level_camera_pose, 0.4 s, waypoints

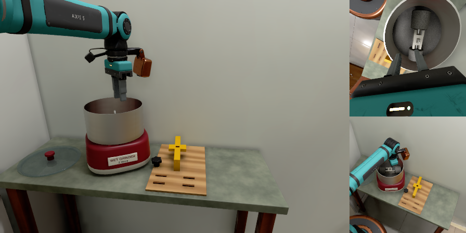R -189 196 711, -1 100 0, -64 -1 77, 36. Camera 460, 0 35 93, 100 -1 0
R453549428499600500436499577036

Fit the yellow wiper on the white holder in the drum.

R489557425500600500409500541036
